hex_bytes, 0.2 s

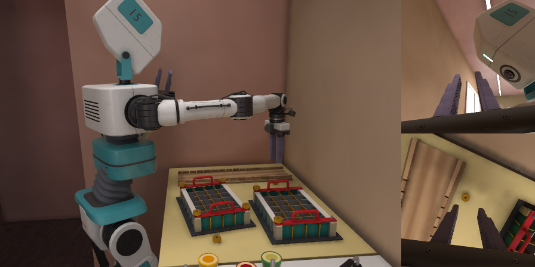R 323 400 1294, 0 100 0, 32 0 -95, 40. L -145 17 1263, 27 -75 -61, -96 -14 -26, 30. Base. Camera 1347, -1 21 98, 100 3 0

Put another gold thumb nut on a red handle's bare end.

8187BD8AF8017FC65BAF3800800800800800800C3B800800800
